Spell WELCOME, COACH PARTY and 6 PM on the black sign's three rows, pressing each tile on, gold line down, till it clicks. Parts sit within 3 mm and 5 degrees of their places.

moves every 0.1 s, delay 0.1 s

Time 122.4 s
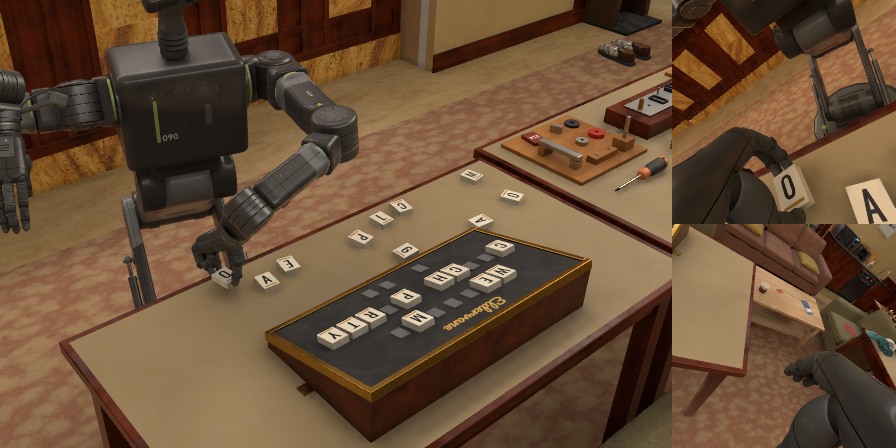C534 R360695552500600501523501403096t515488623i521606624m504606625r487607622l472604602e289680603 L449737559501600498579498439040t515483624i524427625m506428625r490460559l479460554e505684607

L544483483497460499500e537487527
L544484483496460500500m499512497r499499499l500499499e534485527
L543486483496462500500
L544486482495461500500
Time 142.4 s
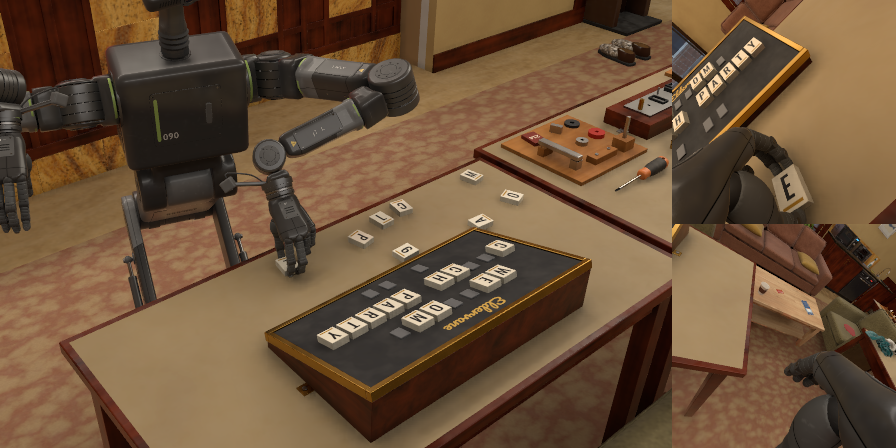C534 R360695552500600501523501403096t515488623i521606624m504606625r487607622l472604602e289680604 L478745578500600500451500587044t515485625i524426626m506425625r490460566l479461560e533671634

Lt501488499i499504499m500506500r500500499l500500499
L501500501t502479496i499508498m500510498r500500497l500500497
Lt502475494i499511497m500511496l501500497
L501494501m500511496r500500497l501499497
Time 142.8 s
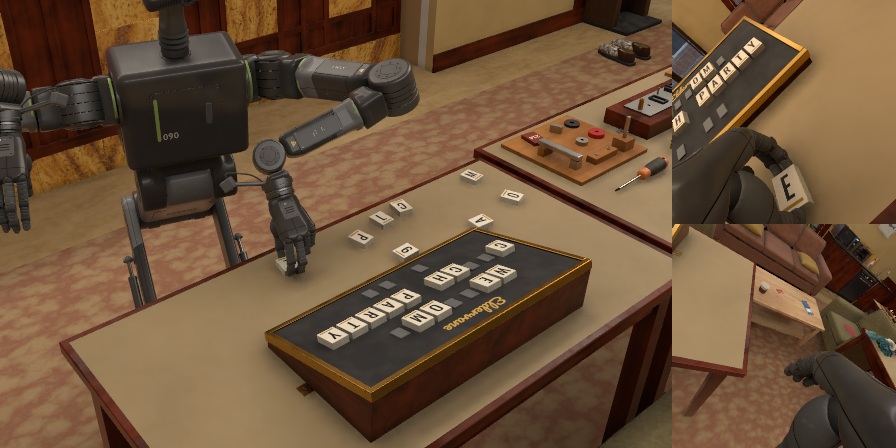C534 R360695552500600501523501403096t515488623i521606624m504606625r487607622l472604602e289680604 L478745578500600500451500587041t516483624i524427626m506427625r490460564l479461558e533671634

L501485501t501476494i498513497m500512496r500500497l501499497
L507476492499500500500t501476495
L517473477498499498500r500500497l500500498
L525472464497497497500e499487503
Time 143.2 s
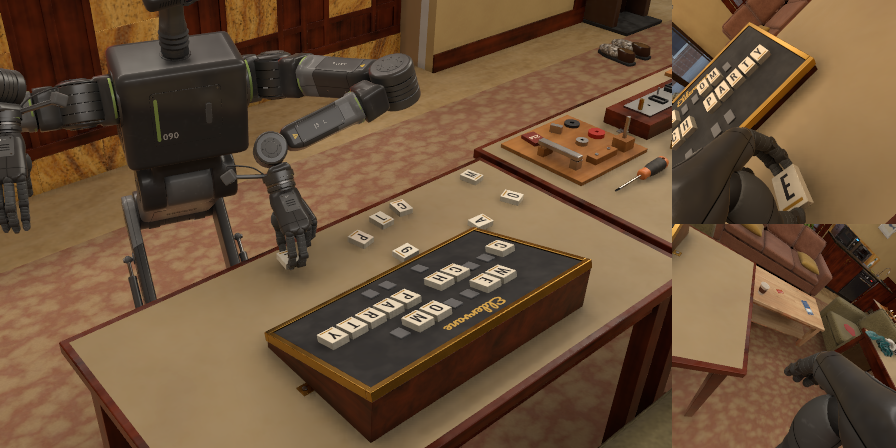C534 R360695552500600501523501403096t515488623i521606624m504606625r487607622l472604602e289680604 L479739576501600500451501587041t515483624i524427625m507427625r490460561l479460555e534669635

L529476459496497497500r500499497l500500498e497489500
L531478457496497497500e497491499
L531481457496497497500e495495495
L531481456495496498500r500499499l500499499e493496492
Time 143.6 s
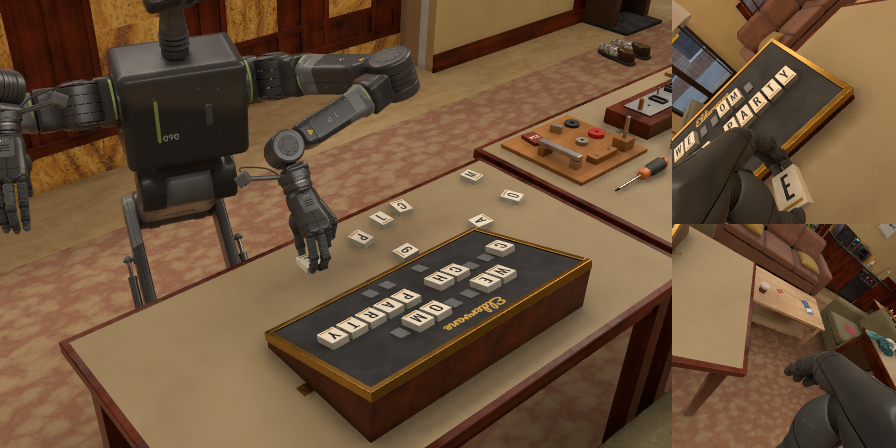C534 R360695552500600501523501403096t515488623i521606624m504606625r487607622l472604602e289681604 L492729558505600495448507585041t515483624i524427625m507427625r490459558l479460553e533665636

L531485457496497497500
L532485456496497497500
L532486455495497497500i499512498r499499499l500499499
L532488456495497497500e487503483
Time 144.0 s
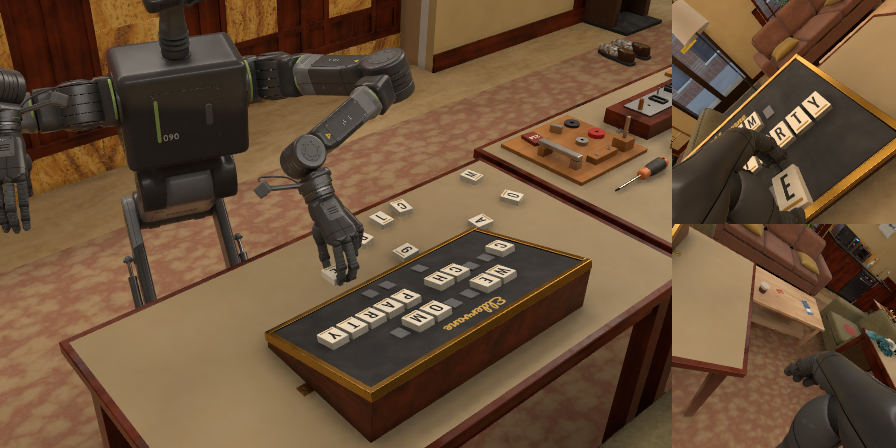C534 R360695552500600501523501403096t515488623i521606624m504606625r487607622l472604602e289680604 L504723540509599491444513582041t515483624i524427625m507427625r490458557l478459552e530664632

L532488455495497497500e483502480
L532489455495496497500
L532492455495496497500
L531497457496497497500
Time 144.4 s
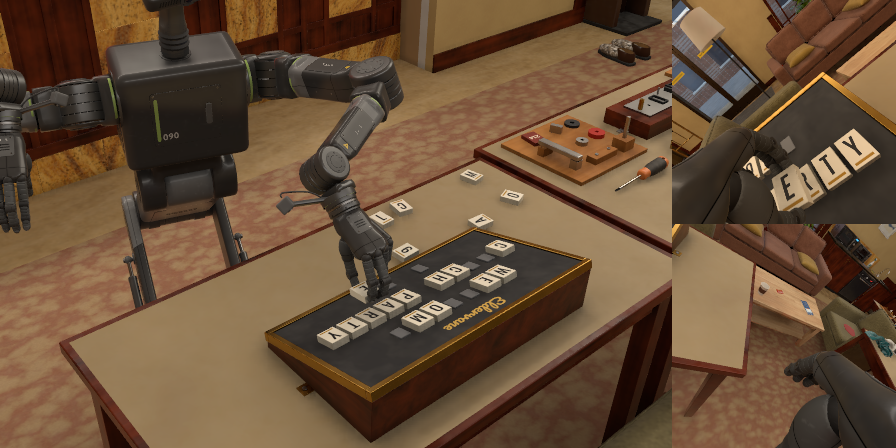C534 R360695552500600501523501403096t515488623i521606624m504606625r487607622l472604602e289680604 L518718521513598485441520578041t515483624i524427626m507427625r490457556l478458551e523665624

L529500459496497498500
L522504468496498498500
L514507480
L507507491
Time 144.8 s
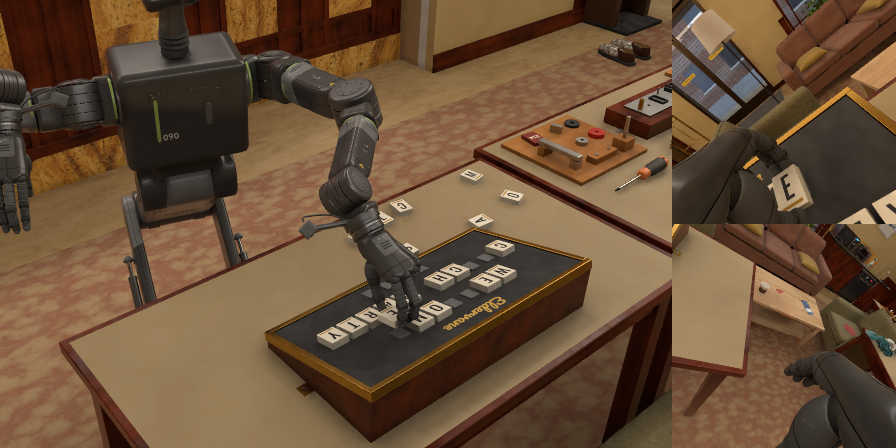C534 R360695552500600501523501403096t515488623i521606624m504606625r487607622l472604602e289680604 L528719505516597482439524575041t515483624i524427626m507427625r490457556l478458551e513673613

L503503498
hold
hold
hold
L501503501
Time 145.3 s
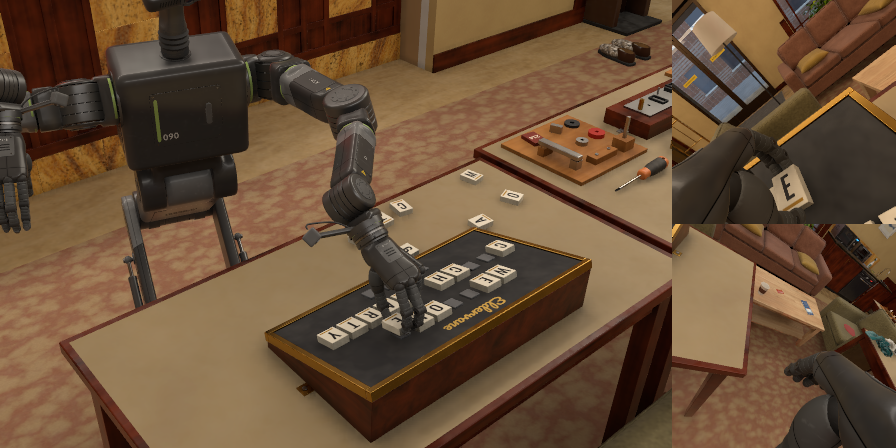C534 R360695552500600501523501403096t515488623i521606624m504606625r487607622l472604602e289680604 L530720504517597481439525575041t515483624i524427626m507427625r490457556l478458551e510675611

L501507501500499499500
L501508501
L502506501500500500500
L502505501
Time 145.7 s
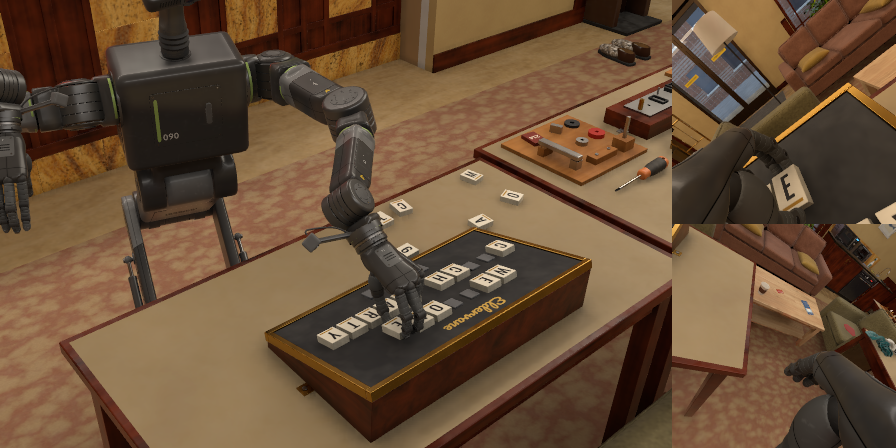C534 R360695552500600501523501403096t515488623i521606624m504606625r487607622l472604602e289680604 L530723504518597481439526575041t515483624i524427626m507427625r490457556l478458551e509677611

L502505500
hold
Lt503475494
hold
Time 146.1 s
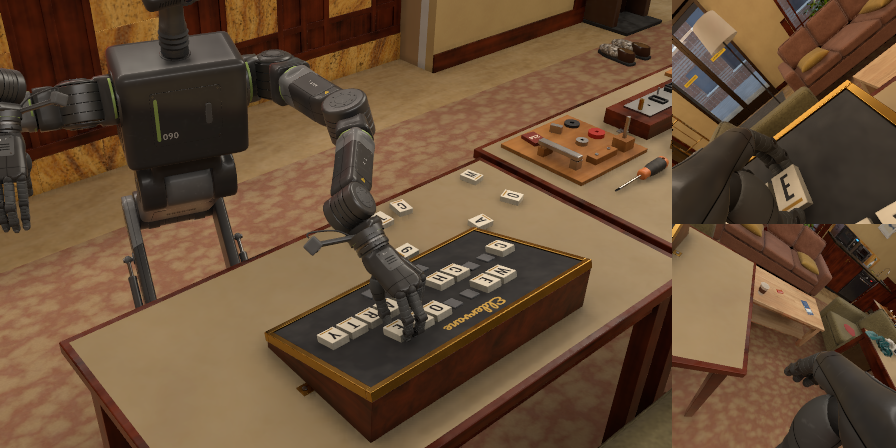C534 R360695553500600500523501403096t515488623i521606624m504606625r487607622l472604602e289680604 L530724503517597481439526575040t515483624i524427626m507427625r490457556l478458551e509678610

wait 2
L500501501t501487498i500506499m499506498
L500500502t499500500i500501500m500501500
L500500502t500501500i500499500m500499500
L500499502t500501500i500498500m500499500
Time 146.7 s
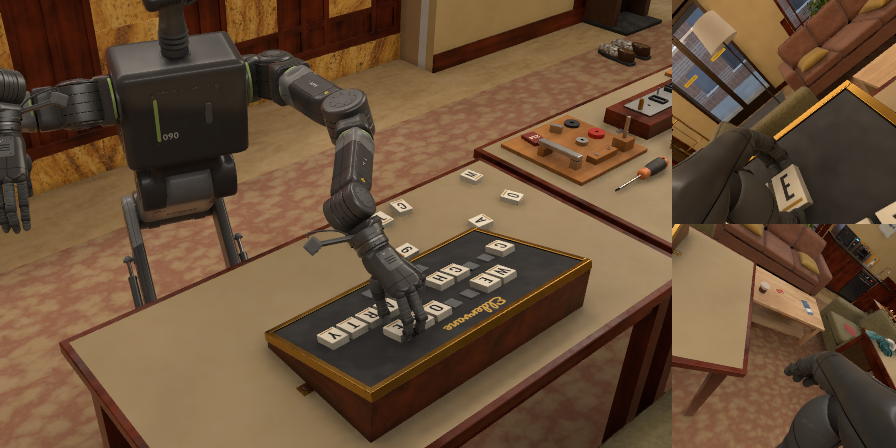C534 R360695552500600501523501403096t515488623i521606624m504606625r487607622l472604602e289680604 L530724503517597481439526575042t515484624i524427626m506427625r490457556l478458551e509678610

Lt500501500i500498500m500498500
L500497502t500502500i500497500m500497500
L499491503t500507500i500491500m500491500r500500503l500501503e500492501
L497485505t500510500i500488500m500488500r500501504
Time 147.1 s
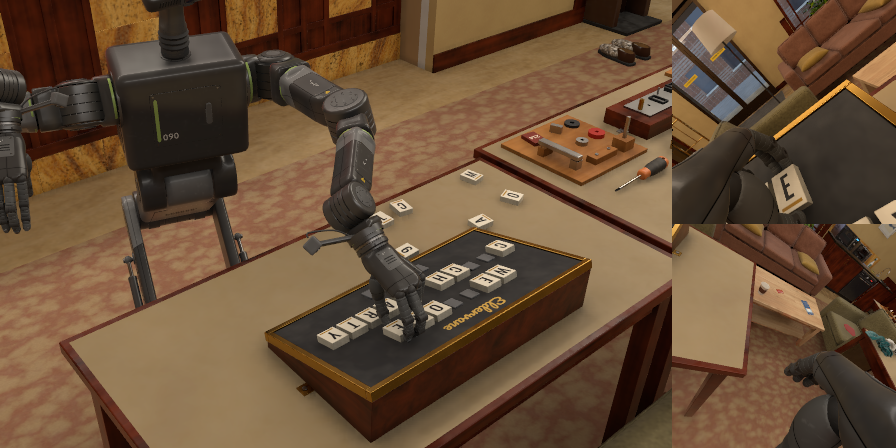C534 R360695552500600501523501403096t515488623i521606624m504606625r487607622l472604602e289680604 L530723504517597481439525575048t514486624i524423626m506423625r490457556l478458551e509677611

L493487512502500503500t501507500m500491500r501503504l501502506
L488495518505500505500r500501505
L487501520507500507500r500501505l500500503
L488506518507501507500r500500504l500500502
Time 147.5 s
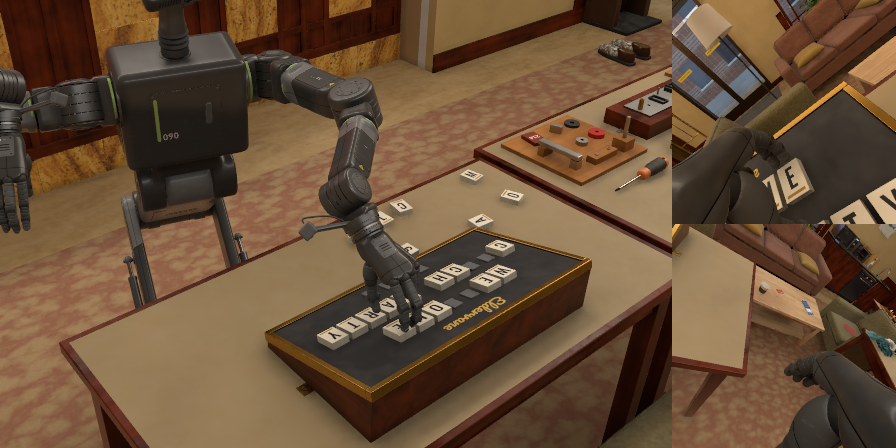C534 R360695552500600501523501403096t515488623i521606624m504606625r487607622l472604602e289680604 L526720508513598485438520576067t515494624i524412626m506413625r490460562l478461557e513673613

L493510511t500499500
L499513503
L502519498r500500501l501500501
L504526497
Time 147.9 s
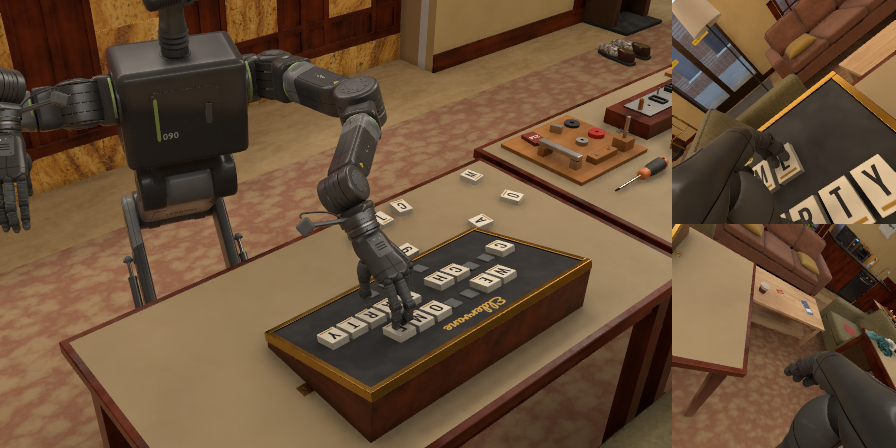C534 R360695553500600500523500403096t515488623i521606624m504606625r487607622l472604602e289680604 L524722512509599489438514577066t515494624i524412626m506413625r490460565l478461559e515673615

L504527498
Li500499500
Lm501498501
Li500498501m501497502
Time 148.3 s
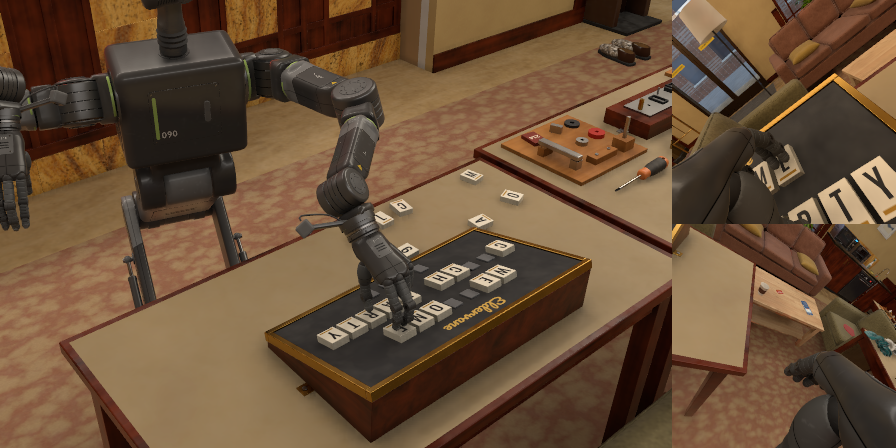C534 R360695554500600500523500403096t515488623i521606624m504606625r487607622l472604602e289680604 L524723511510598485438518576064t515494624i523414625m506415624r490460566l479461559e515675615

Li500497501m501496502
L501517501i501496501m501495502
L499504504i501495501m501494502e498493498
L498493511507505503500m501494502
L498487521506514501500
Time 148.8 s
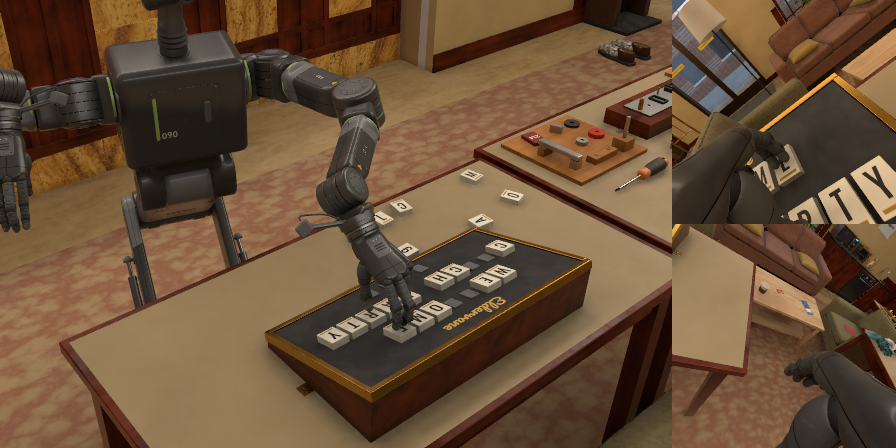C534 R360695553500600500523501403096t515488623i521606624m504606625r487607622l472604602e289680603 L524723512510599487438517577066t515494624i524413625m506413625r490460566l479461559e515673615

L499485533505525500500i500501500m501498501
L501489546504534499500m500502500
L502495552504539499500m499503499
L503500553504541498500i500501500m499503499e537507552
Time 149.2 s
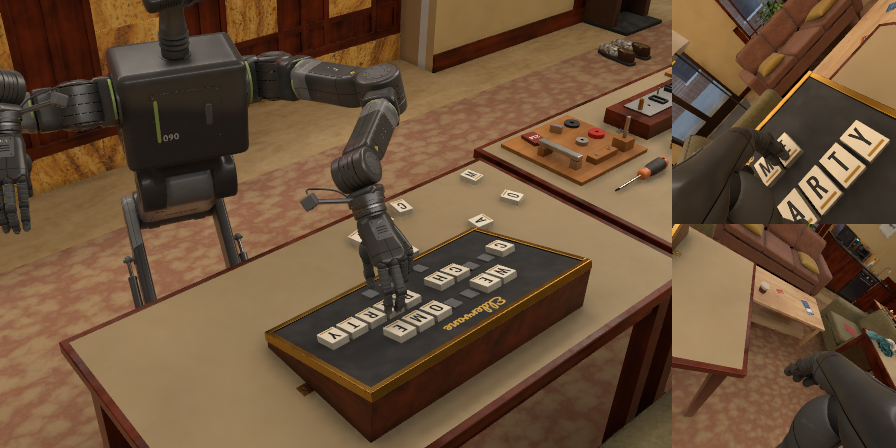C534 R360695552500600501523501403096t515488623i521606624m504606625r487607622l472604602e289680604 L523719523507599491465511593069t515494624i524411626m507409627r490460566l479461559e528670628

L503503552504542498500e529509546
L503503551504542499500
L503504552504542499500
L504505552504542499500
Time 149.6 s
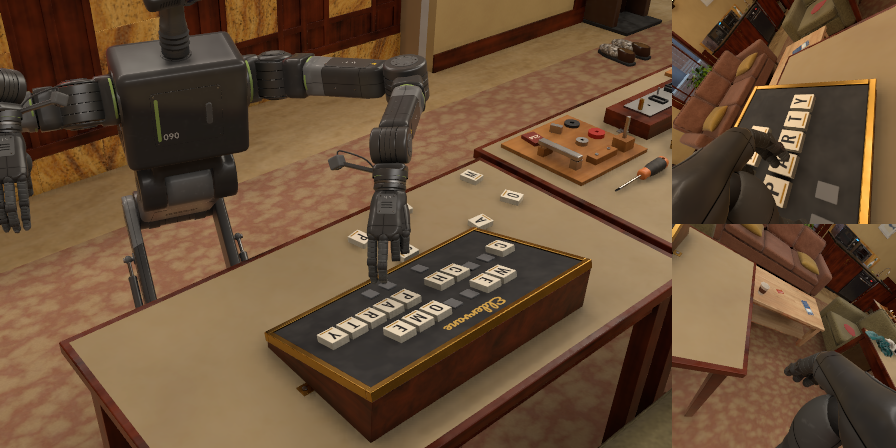C534 R360695552500600501523501403096t515488623i521606624m504606625r487607622l472604602e289680604 L524720545506600493521506598067t515494624i524412626m506412626r490460566l479461559e541673648

L504506552504542499500
L503506551504542499500
L503507552503543500500e505507516
L503507552503542500500
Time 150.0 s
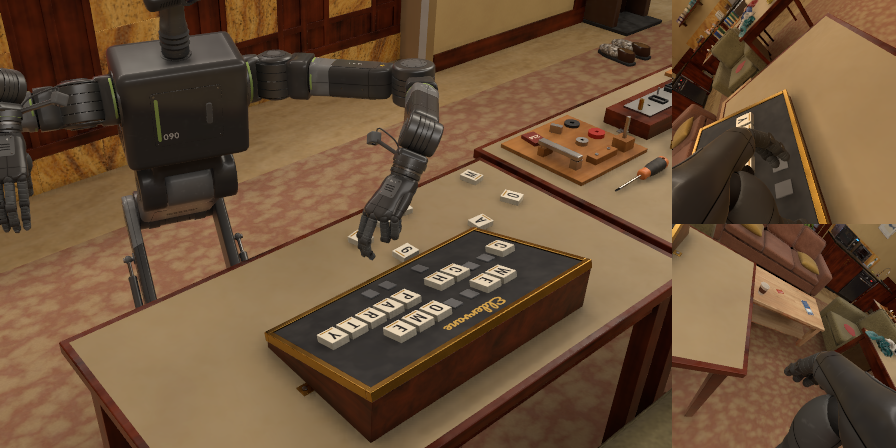C534 R360695552500600501523501403096t515488623i521606624m504606625r487607622l472604602e289680604 L525722565505600495572500570067t515494624i524412626m506412626r490460566l479461559e546680659

L504508551503542500500
L503509551503542500500
L503510551504542500500
L503510550503541500500e502502509
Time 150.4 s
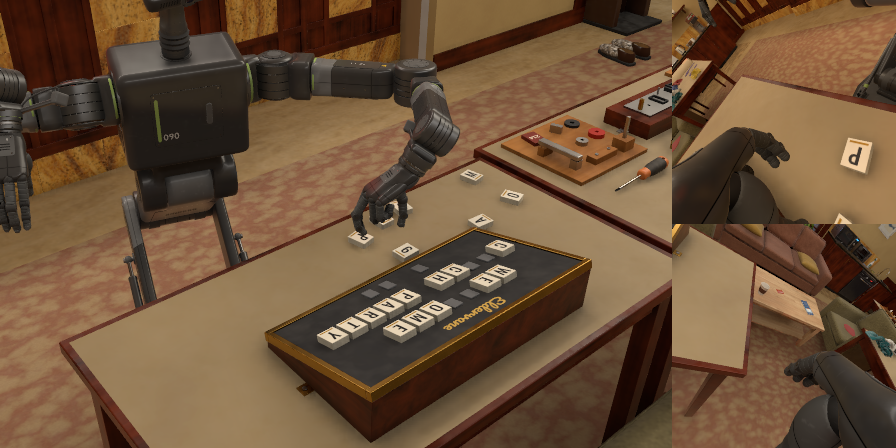C534 R360695552500600501523501403096t515488623i521606624m504606625r487607622l472604602e289680604 L526725586502600495598498517067t515494624i524412626m506412626r490460566l479461559e547682665

L504512550503541500500e502501510
L504513550503542500500e502502512
L503514548503540500500e501504512
L503516544503537500500e501504513
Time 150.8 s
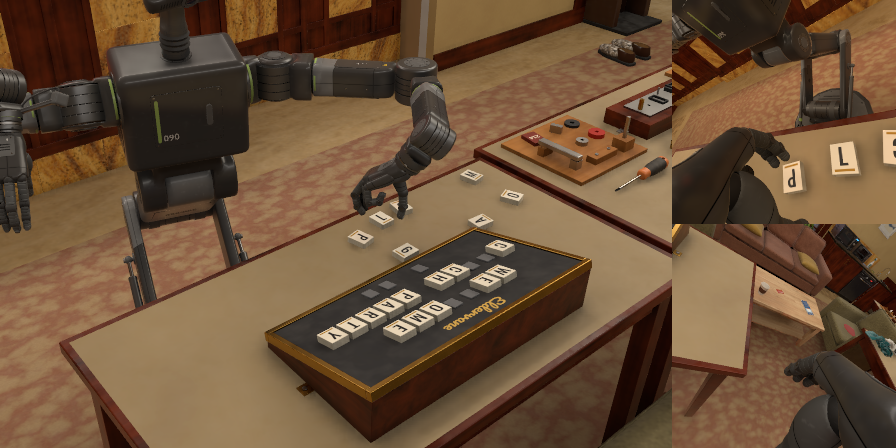C534 R360695552500600500523501403096t515488623i521606624m504606625r487607622l472604602e289681603 L527730607501600497592498460067t515494624i524412626m506412626r490460566l479461559e548683670

L503516535502529500500
L502516522501516500500
L501511511501506500500
L500506504
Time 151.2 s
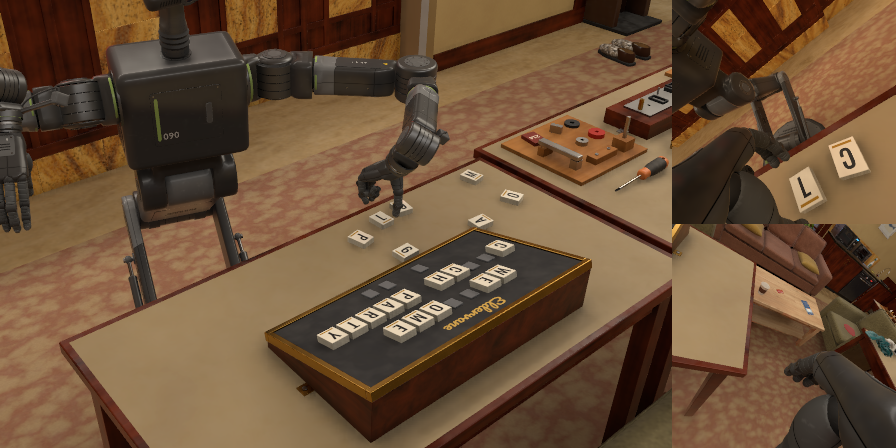C534 R360695553499600501523501403096t515488623i521606624m504606625r487607622l472604602e289680604 L528736621500600499569499427067t515494624i524412626m506412626r490460566l479461559e548685676

L500501501
L500499500500500500500
hold
L500501500t500497500i500502500m500503500
L499507500t500495500i500504500m500505500
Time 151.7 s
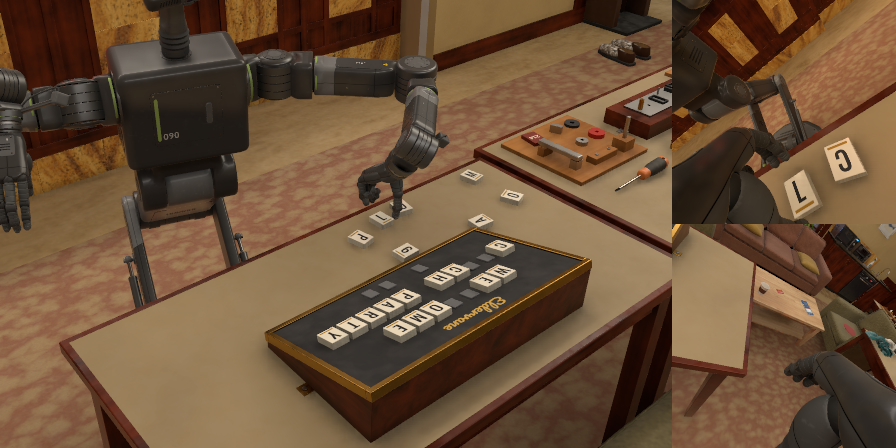C534 R360695553500600500523501403096t515488623i521606624m504606625r487607622l472604602e289680604 L528738622500600500568500426067t515494624i524412626m506412626r490460566l479461559e548685676

L499514500m500505500
L499515500t500495500i500504500m500505500
L500512501t500496500i500504500m500505500
L500508500t499496500i500505500m500505500
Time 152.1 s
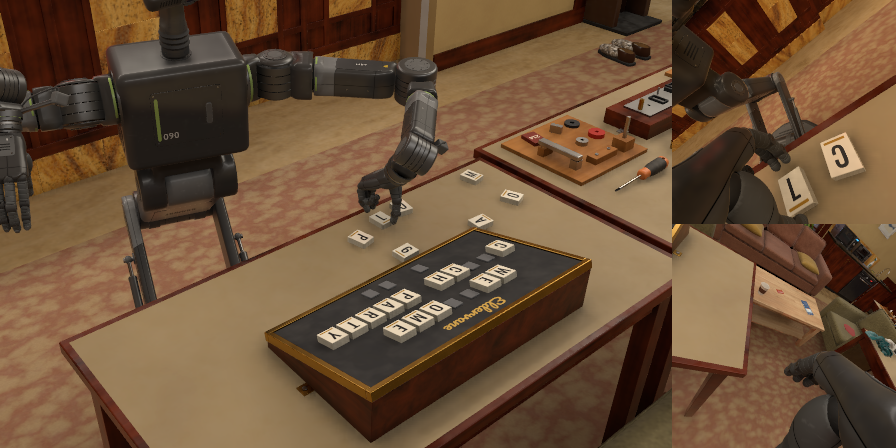C534 R360695552500600500523501403096t515488623i521606624m504606625r487607622l472604602e289680604 L528742622500600500568500426057t516489624i524416626m506418626r490460566l479461559e548687676

L500504501t499496500i500505500m500505500
L499501500t500496500i500505500m500505500
Lt500496500i500506500m500505500
Lt500501500i500506500m500502500
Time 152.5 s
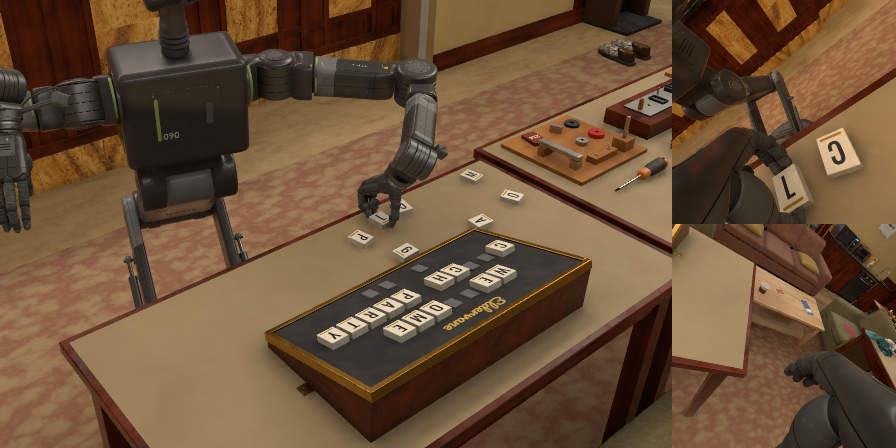C534 R360695553500600500523501403096t515488623i521606624m504606625r487607622l472604602e289680604 L528745622500600500568500426046t515484624i524423626m506424626r490460566l479461559e548687676

Li500503500m500500499
Lt501491499i499503499m500504499r500500499l500500499
Lt502480497i499506499m500509498r500500497l500500497
Lt502474495i499510498m500511497
